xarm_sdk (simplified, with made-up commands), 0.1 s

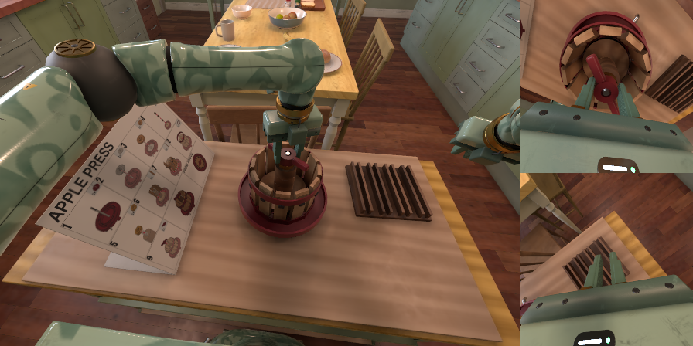R 566 -420 234, 52 -23 -82, -42 -91 -1, 14. L 519 -15 218, 0 0 -100, 34 -94 0, 39. Base. Head 7 52. Camera 162 8 597, 61 7 -79, 12 -99 0
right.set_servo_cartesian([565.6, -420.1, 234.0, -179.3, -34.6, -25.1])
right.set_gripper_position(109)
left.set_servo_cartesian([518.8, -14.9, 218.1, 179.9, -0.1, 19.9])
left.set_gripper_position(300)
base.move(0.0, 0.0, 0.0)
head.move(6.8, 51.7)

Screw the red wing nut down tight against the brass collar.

right.set_servo_cartesian([565.1, -419.7, 234.4, -179.3, -34.6, -25.1])
left.set_servo_cartesian([517.2, -14.4, 217.5, 179.9, -0.5, -6.6])
left.set_gripper_position(3)
